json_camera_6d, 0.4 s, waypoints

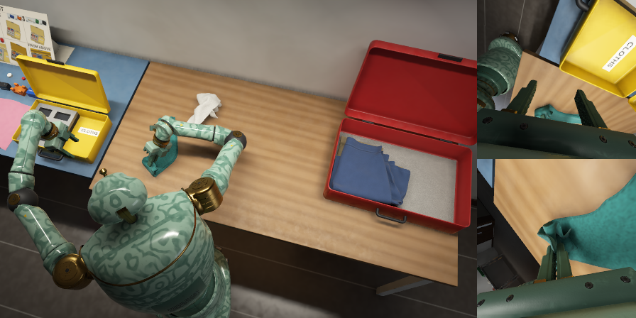R -385 18 1571, -43 72 54, 60 -22 77, 4. L -683 -46 1469, 28 43 86, 4 -90 44, 66. Base. Camera 1457, -2 -44 -90
{"right": {"position": [-0.385, 0.018, 1.571], "rotation": [-0.677, -0.656, 0.335, 0.595, -0.220, 0.773], "gripper": 0.004}, "left": {"position": [-0.683, -0.046, 1.469], "rotation": [-0.959, 0.085, 0.271, 0.044, -0.899, 0.436], "gripper": 0.066}, "base": [0.000, 0.000, 0.000]}

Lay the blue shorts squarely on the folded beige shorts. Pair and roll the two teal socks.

{"right": {"position": [-0.369, 0.009, 1.583], "rotation": [-0.673, -0.660, 0.335, 0.461, -0.020, 0.887], "gripper": 0.002}, "left": {"position": [-0.683, -0.046, 1.470], "rotation": [-0.959, 0.085, 0.271, 0.044, -0.899, 0.436], "gripper": 0.066}, "base": [0.000, 0.000, 0.000]}
